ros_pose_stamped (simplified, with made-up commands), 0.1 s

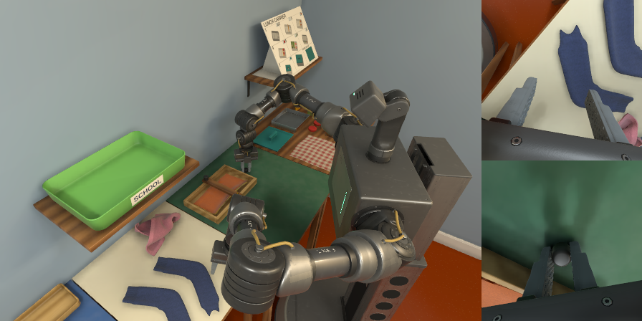R 483 -420 14, 0 0 -100, -95 -31 0, 21. L 477 230 141, 24 2 -97, 97 7 24, 60. Base. Camera 357 739 991, 10 -78 -62, -99 -12 -1
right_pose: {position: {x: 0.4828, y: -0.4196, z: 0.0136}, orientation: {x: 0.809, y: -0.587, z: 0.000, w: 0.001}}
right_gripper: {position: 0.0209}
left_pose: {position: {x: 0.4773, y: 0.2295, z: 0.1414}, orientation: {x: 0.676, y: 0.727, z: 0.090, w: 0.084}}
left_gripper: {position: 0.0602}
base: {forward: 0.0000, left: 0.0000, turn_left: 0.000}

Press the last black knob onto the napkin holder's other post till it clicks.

right_pose: {position: {x: 0.4831, y: -0.4183, z: 0.0264}, orientation: {x: 0.807, y: -0.591, z: 0.000, w: 0.001}}
right_gripper: {position: 0.0014}
left_pose: {position: {x: 0.4774, y: 0.2297, z: 0.1413}, orientation: {x: 0.676, y: 0.727, z: 0.090, w: 0.084}}
